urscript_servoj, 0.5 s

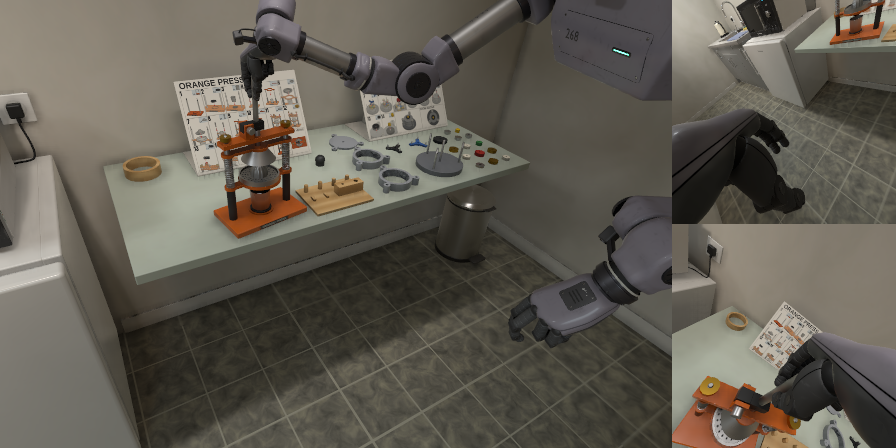R joints 46 1 65 -33 -95 61, 648 -373 1134, 0 1 -100, 35 -93 -1, 6, tips 15 35 124, 21 56 125, 5 56 125, -12 42 57, -27 39 53. L joints -48 12 139 15 -60 5, 200 256 947, -14 -15 -98, -99 10 12, 59, tips 15 -9 124, 24 -84 125, 5 -84 126, -11 -40 66, -27 -37 60. Torso joints 690. Base. Camera 654 650 1479, -18 -79 -58, -98 18 6
servoj([0.8064, 0.0156, 1.1285, -0.5735, -1.6524, 1.0695]) # right
rq_move(239) # right
set_thumb([0.015, 0.035, 0.124]) # right
set_index([0.021, 0.056, 0.125]) # right
set_middle([0.005, 0.056, 0.125]) # right
set_ring([-0.012, 0.042, 0.057]) # right
set_little([-0.027, 0.039, 0.053]) # right
servoj([-0.8393, 0.2036, 2.4266, 0.2591, -1.0454, 0.0835]) # left
rq_move(97) # left
set_thumb([0.015, -0.009, 0.124]) # left
set_index([0.024, -0.084, 0.125]) # left
set_middle([0.005, -0.084, 0.126]) # left
set_ring([-0.011, -0.040, 0.066]) # left
set_little([-0.027, -0.037, 0.060]) # left
set_torso([0.690])
set_base([0.000, 0.000, 0.0000])

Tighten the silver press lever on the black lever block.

servoj([1.0369, -0.0086, 0.6599, -0.6545, -1.8171, 1.6914]) # right
rq_move(255) # right
set_thumb([0.017, 0.047, 0.120]) # right
set_index([0.020, 0.050, 0.122]) # right
set_middle([0.005, 0.050, 0.122]) # right
set_ring([-0.012, 0.042, 0.056]) # right
set_little([-0.027, 0.039, 0.052]) # right
servoj([-0.8384, 0.2046, 2.4268, 0.2609, -1.0463, 0.0844]) # left
set_thumb([0.015, -0.010, 0.124]) # left
set_ring([-0.012, -0.041, 0.065]) # left
set_little([-0.027, -0.037, 0.059]) # left
set_base([0.000, 0.000, 0.0001])
